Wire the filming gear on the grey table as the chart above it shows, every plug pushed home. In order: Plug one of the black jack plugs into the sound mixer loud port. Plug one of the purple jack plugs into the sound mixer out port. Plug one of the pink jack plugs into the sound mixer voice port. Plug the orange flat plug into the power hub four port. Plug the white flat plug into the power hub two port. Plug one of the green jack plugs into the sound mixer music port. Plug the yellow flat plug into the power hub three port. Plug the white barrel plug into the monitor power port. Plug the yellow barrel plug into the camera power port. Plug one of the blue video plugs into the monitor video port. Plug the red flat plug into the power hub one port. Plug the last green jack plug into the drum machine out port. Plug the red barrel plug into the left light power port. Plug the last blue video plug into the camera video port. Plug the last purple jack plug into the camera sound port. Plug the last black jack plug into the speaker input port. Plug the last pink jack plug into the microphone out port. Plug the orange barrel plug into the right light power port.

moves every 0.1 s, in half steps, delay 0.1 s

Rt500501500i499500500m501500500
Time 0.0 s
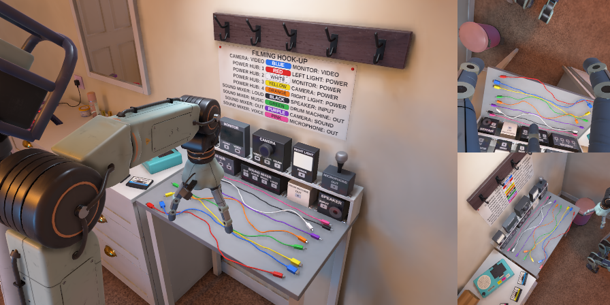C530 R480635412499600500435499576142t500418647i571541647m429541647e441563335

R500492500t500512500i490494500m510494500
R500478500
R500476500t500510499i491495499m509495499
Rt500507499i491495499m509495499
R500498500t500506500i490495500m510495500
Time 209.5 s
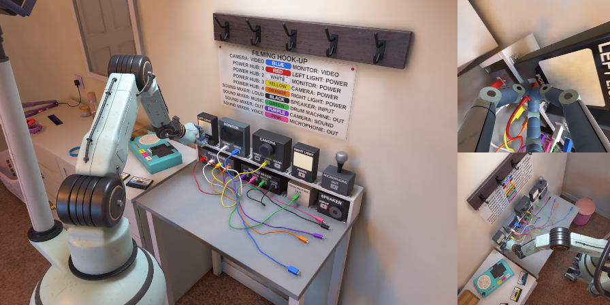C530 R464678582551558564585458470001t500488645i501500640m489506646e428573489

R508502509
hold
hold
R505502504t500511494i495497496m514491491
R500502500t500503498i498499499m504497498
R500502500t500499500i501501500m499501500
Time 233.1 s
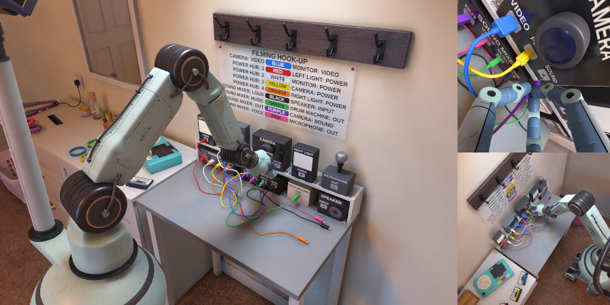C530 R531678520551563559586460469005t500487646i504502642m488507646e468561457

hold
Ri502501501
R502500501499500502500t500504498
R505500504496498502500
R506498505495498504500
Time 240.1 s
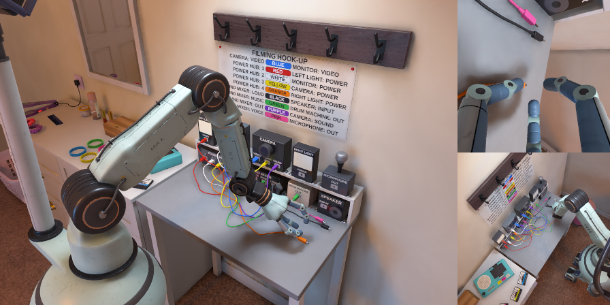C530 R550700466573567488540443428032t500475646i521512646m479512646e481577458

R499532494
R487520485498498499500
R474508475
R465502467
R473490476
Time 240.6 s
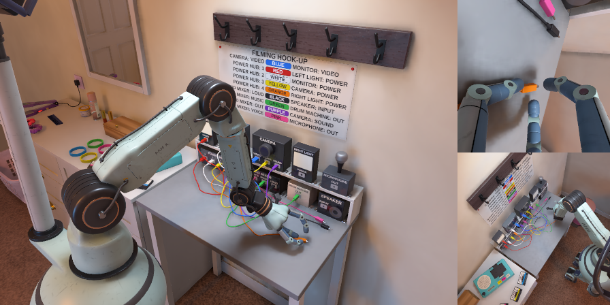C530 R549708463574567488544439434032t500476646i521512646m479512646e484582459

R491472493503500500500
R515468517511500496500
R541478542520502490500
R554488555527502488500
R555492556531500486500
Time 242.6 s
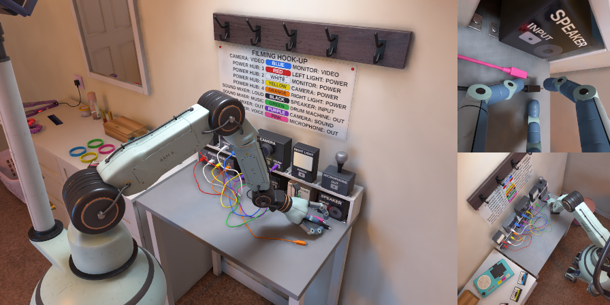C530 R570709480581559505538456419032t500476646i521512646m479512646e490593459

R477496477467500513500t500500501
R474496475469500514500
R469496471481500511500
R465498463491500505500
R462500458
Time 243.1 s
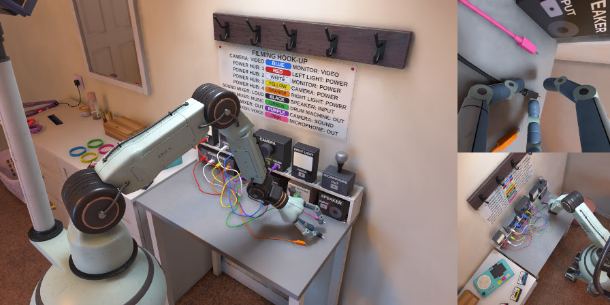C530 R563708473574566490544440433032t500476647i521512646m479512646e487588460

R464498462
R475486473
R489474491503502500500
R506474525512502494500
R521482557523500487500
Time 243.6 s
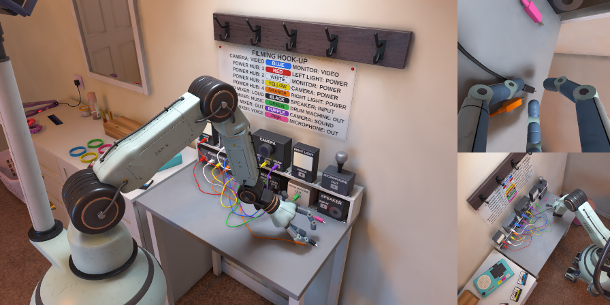C530 R556706465574567488544440433032t500476647i521512646m479512646e485582457

R526490571531500486500
R527494569533500487500
R523494558527500491500
R516498545522498494500
R508498526514498495500
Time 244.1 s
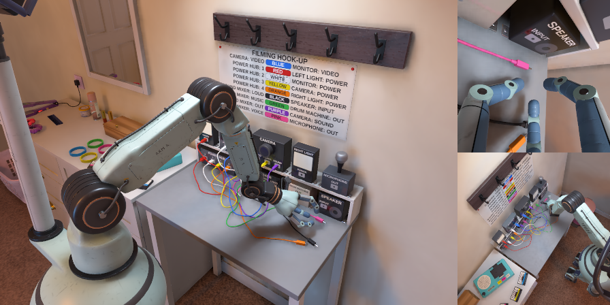C530 R562702480580560503538453420032t500476647i521512646m479512646e484585461

hold
R500500500
hold
hold
hold
R517510511
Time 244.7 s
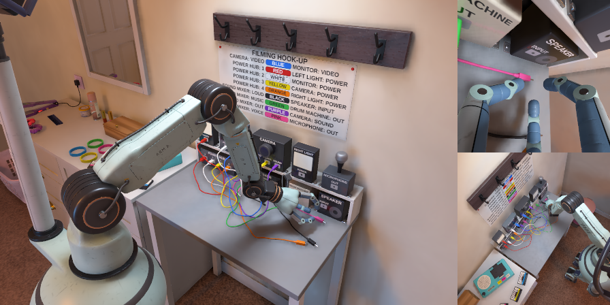C530 R563702485582557508537459417032t500476647i521512646m479512646e484586461

R534520521
R537528521
R528532517499500502500
R511524506490500503500
R495514496482500504500
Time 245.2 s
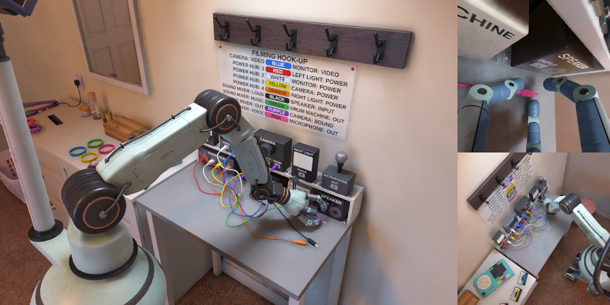C530 R571708490581558507537458417032t500476647i521512646m479512646e487594463

R486502489475500509500
R481496482470500512500
R476496479467500513500
R471496475472500513500t500499500
R465498470483500509500
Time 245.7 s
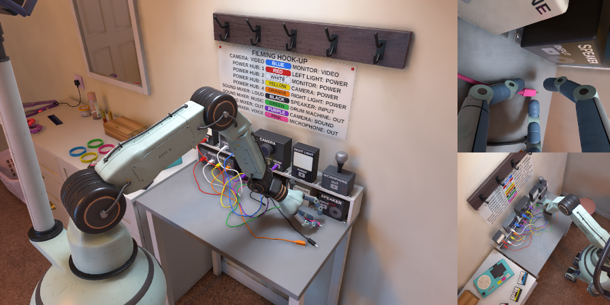C530 R566709485575565491542442430032t500477647i521512646m479512646e485592465

R461498465
R461494465
R469490471500502500500
R482480484502510501500
R492474497504520501500
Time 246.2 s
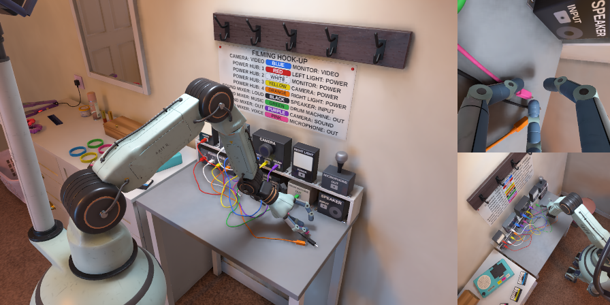C530 R556707476574567488543440433032t500476647i521512646m479512646e483586464

R494482501507528498500
R493492499508534496500
R494498498510536497500
R492498497510534497500
R492498497508534496500
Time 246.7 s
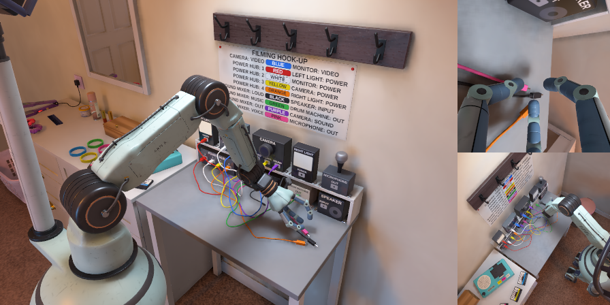C530 R554703476570567474523445420032t500476647i521512646m479512646e480584466

R492498497508536496500
R492500497509536495500
R492500497508534493500
R492500497506536495500
R492498497506536495500
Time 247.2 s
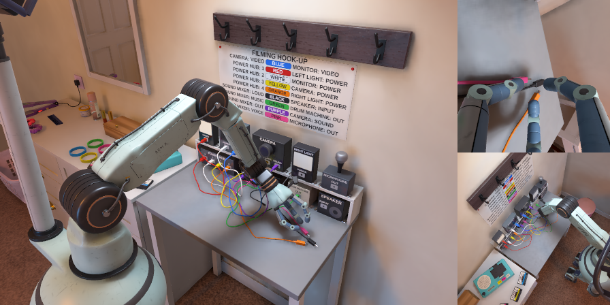C530 R552703474560567456489452413032t500476647i521512646m479512646e479588469

R492498497508534493500
R492498497506534492500
R494498495506536492500
R494500495506534492500
R495500496505530494500
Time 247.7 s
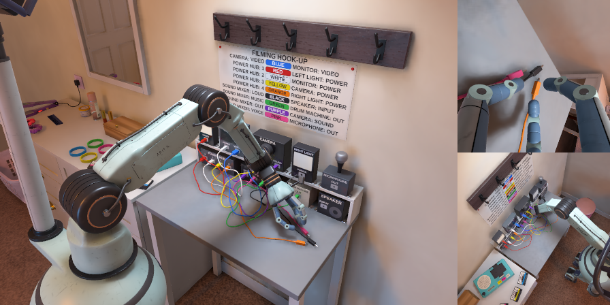C530 R549702472547567442457460419032t500476647i521512646m479512646e480593471

R497500498504522495500
R497500498502512497500
hold
hold
hold
R506502495499496502500t500505500i496498500m503498500
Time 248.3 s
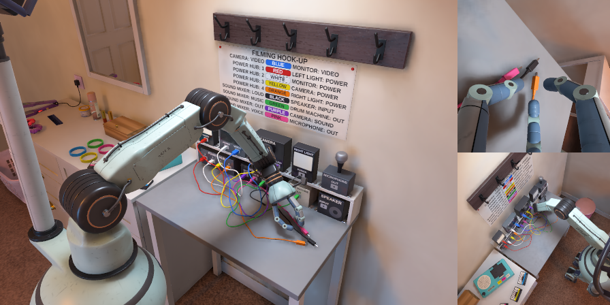C530 R548702472540567438445463425032t500476647i521512646m479512646e481595471

R513504487499492502500
R519508479500490500500t500505500i496498500m503498500
R524508476500488500500t500502499i498499499
R525508474500486500500t500507497i492495496m508495496
R525508474500486500500t500502499i497498499m502499499
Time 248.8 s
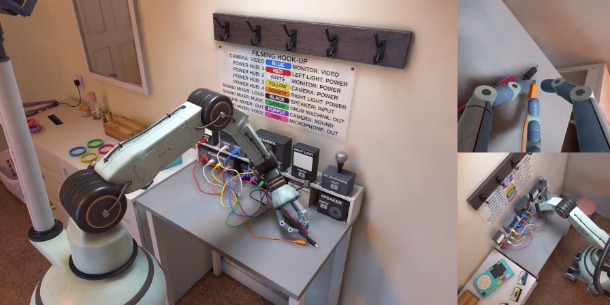C530 R552704468544567440451462421023t500481646i517510646m482510646e483595469

R524508476500486500500t500506498i493496497m507496497
R524508476500486500500t500508497i490494495m510494495
R524510476500488500500t500496502i504502502m496502502
R523512477500490500500t500494503i507504504m494503504
R514520485500492500500t500493503
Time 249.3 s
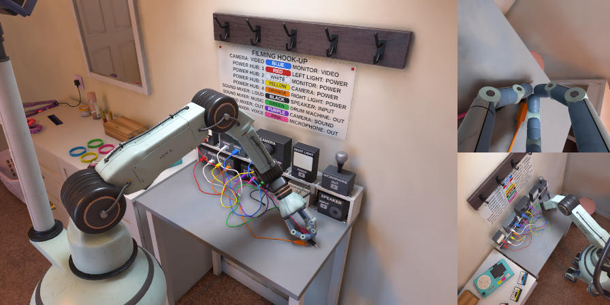C530 R559706461552567446461462416004t500489644i508504642m491505642e486594464

R505524494i503502502
R495516506
R488506516
R488502516
R489502511
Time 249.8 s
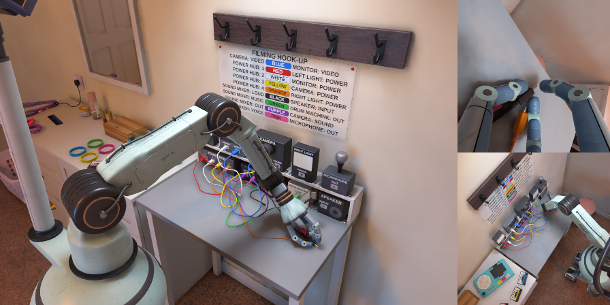C530 R560710460553567448464462415020t500482647i516509647m485509647e487597464

hold
R498500503
Rt500498501
hold
hold
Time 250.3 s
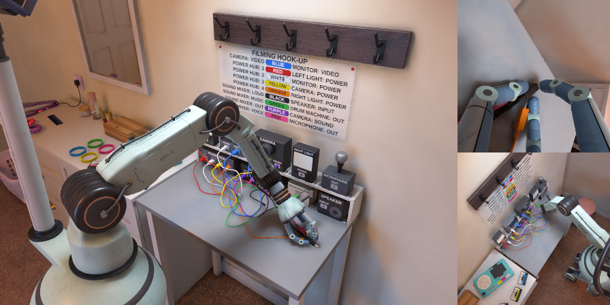C530 R558710462553567448464462415020t500483646i516509647m484509647e486596466

hold
hold
R502506501t500504500i495497500m505498500
R503510500t500505500
Ri495497500m505497500
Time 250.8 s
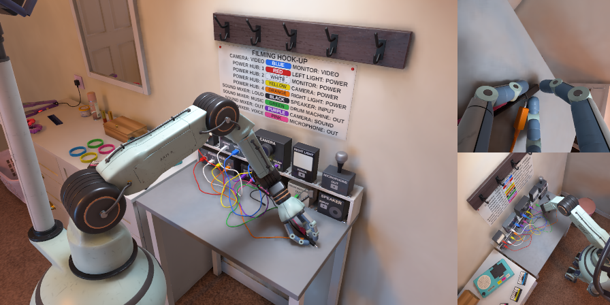C530 R559710463553567448464462415018t500484646i515509647m485509647e486597466

Rt500499500i498499499m502497499
R500506497t500502498i494497496m506494495
Rt500506497i491495494m511491493
Rt500507497i491495494m511491493
R500504500t500507497i494496496
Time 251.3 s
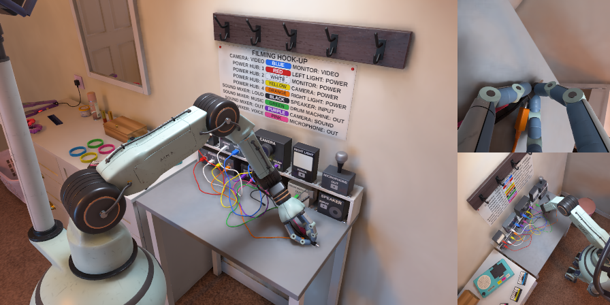C530 R559711463554567448464463414006t500488645i507504644m489508646e486597466

R500500500i496498498
R501492498i497498499m509490493
R501480498
R500472500t500504498i502501501m505491495
R500470500m505491496
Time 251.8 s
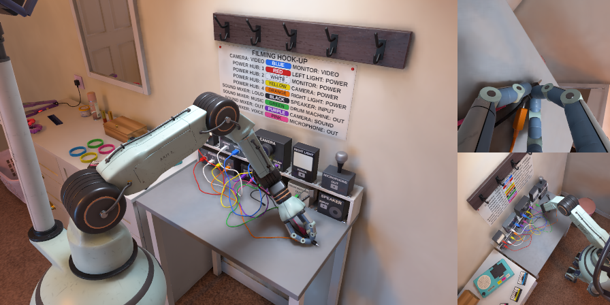C530 R559709462553567448464462415004t500488645i504502642m490508646e486596465

R498472499
R500482500i499499500
Rt500503499i502501501m502494498
hold
hold
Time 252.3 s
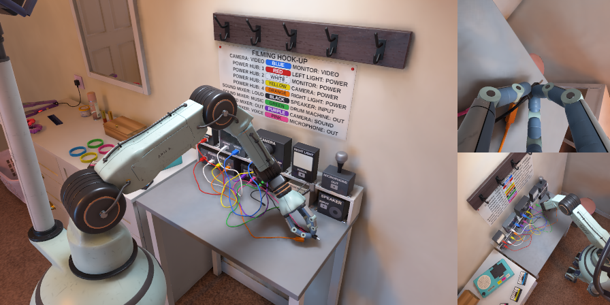C530 R559704463553567448464462415005t500487645i505503643m489508646e485591464

hold
R500496503500490500500
R501494506498478499500
R501490508500470497500
R501490511501466498500
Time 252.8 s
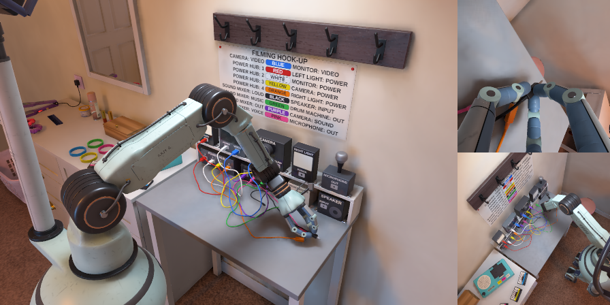C530 R559703463558566452471462412007t500486646i507504644m488507646e484589464

R503490512500464500500
R501492511498462499500
R501494511500462497500
R504496511501462498500
R504496511500462500500
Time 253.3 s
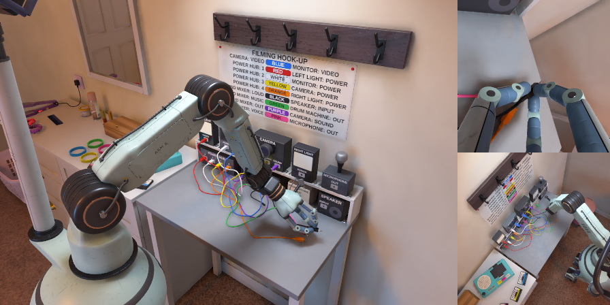C530 R560700467572565475502462408008t500486646i507504644m488507646e483582460

R504498511500462500500
R504500511501462498500
R504498511501460498500
R504498511501460498500t500504498i499500500
R503500512501462498500t500505498i498499499m505493497
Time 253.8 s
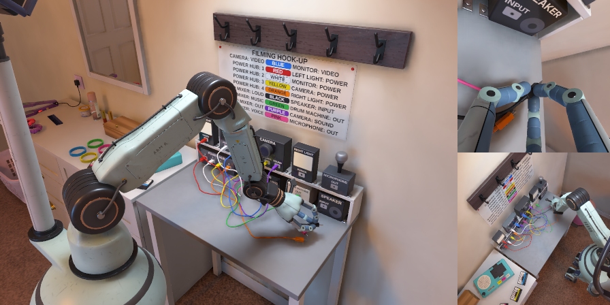C530 R562700471576564502534462414008t500486646i507504644m488507646e485579454

R503502512501462498500t500506497i497498498m506492496
R504502511500462500500t500507497i496498498m507492495
R504500511500460500500t500508496i496498498m508491494
R505500509503460500500i496498498m509490494
R507502511503460500500t500508496
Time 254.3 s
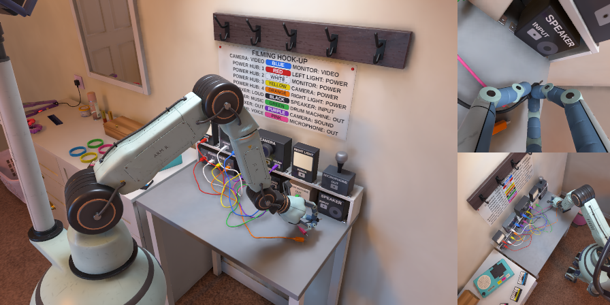C530 R562700475571564529562462431004t500487646i503502642m489507646e489578446

R506502512501460498500
R506500512501462498500i499499499
R506500512503462500500
R507502513503460500500
R511504516502462501500
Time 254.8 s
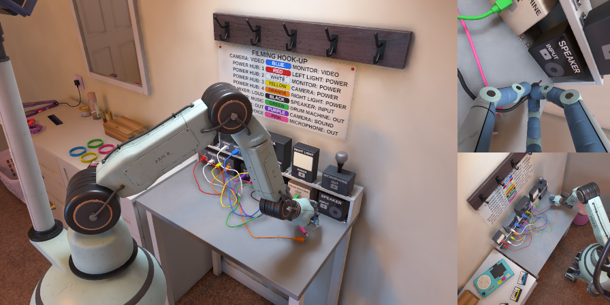C530 R564700479557562554582462457003t500487646i503502641m489507646e495581437

R519508525500468500500
R526510535500474500500t500507497i500499500m507491495
R524510534t500505498i502501501m505492496
R519506525500496500500
R510504513
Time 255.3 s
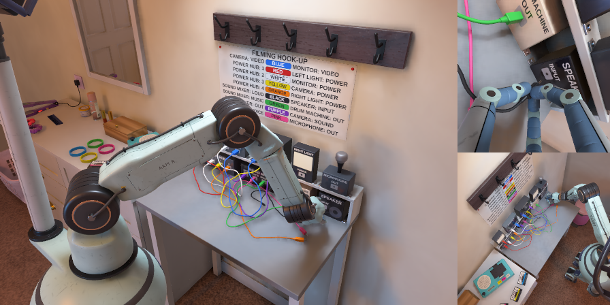C530 R569702486541562567590463479004t500487646i503502642m489507646e499589435

R504500505t500504498i503502502m502495498
hold
hold
hold
R502500504
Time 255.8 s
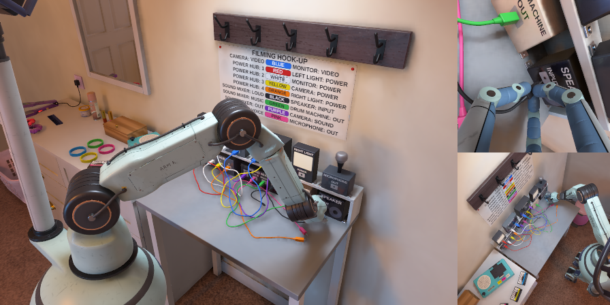C530 R570702488541562567591463480007t500487646i506504644m488507647e499590436

R505498506498502499500
R504498508496504499500
R504498508
R506500505
R508504503498500499500
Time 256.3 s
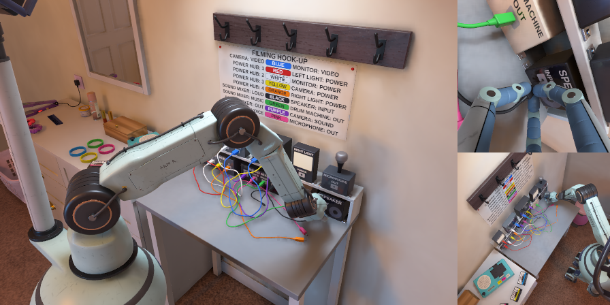C530 R571702490542563565590462479007t500487646i506504644m488507647e499590437

R506504502
R503502502
R502500504
R504500505
R505500506
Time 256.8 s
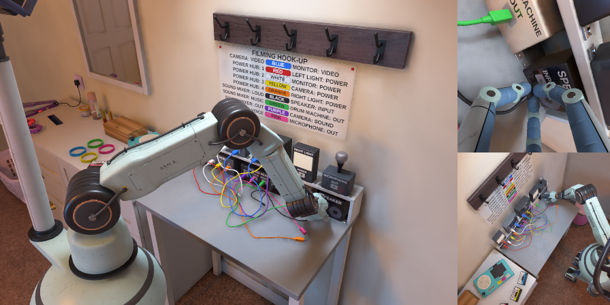C530 R572703491542563565590461479007t500487646i506504644m488507647e499591438

R505500506
R502500504t500503499m505495497
hold
Rt500504498i499499499m507495496
Rt500506497i497498498m508494495
